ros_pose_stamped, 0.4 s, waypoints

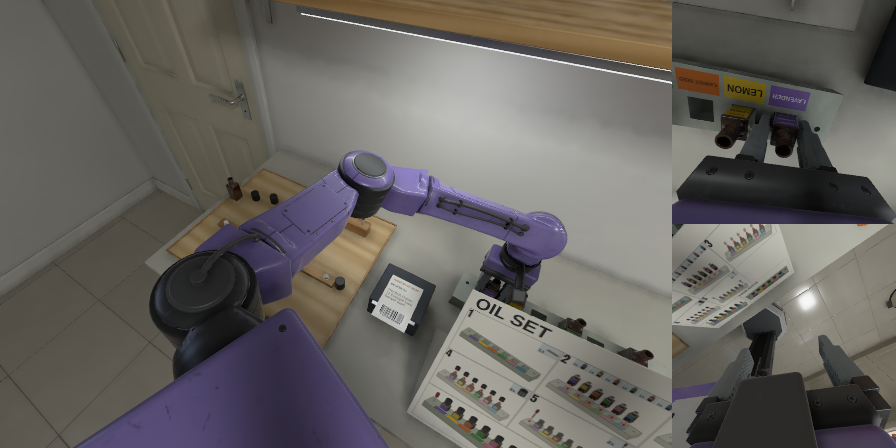R 310 -280 1242, 0 0 -100, 0 -100 0, 94. L 580 98 917, 0 0 -100, -34 94 0, 39. Base. Head 53 50. Camera 97 61 1536, 39 51 -77, 80 -60 0
right_pose: {position: {x: 0.3102, y: -0.2800, z: 1.2420}, orientation: {x: -1.000, y: 0.000, z: 0.000, w: 0.000}}
right_gripper: {position: 0.0940}
left_pose: {position: {x: 0.5802, y: 0.0977, z: 0.9170}, orientation: {x: 0.171, y: -0.985, z: 0.000, w: 0.002}}
left_gripper: {position: 0.0391}
base: {forward: 0.0000, left: 0.0000, turn_left: 0.000}
head: {pan: 0.926, tilt: 0.872}

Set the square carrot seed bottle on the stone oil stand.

right_pose: {position: {x: 0.3101, y: -0.2800, z: 1.2420}, orientation: {x: -1.000, y: 0.000, z: 0.000, w: 0.000}}
left_pose: {position: {x: 0.5766, y: 0.1042, z: 0.9604}, orientation: {x: 0.158, y: -0.987, z: 0.000, w: 0.001}}
head: {pan: 0.925, tilt: 0.872}
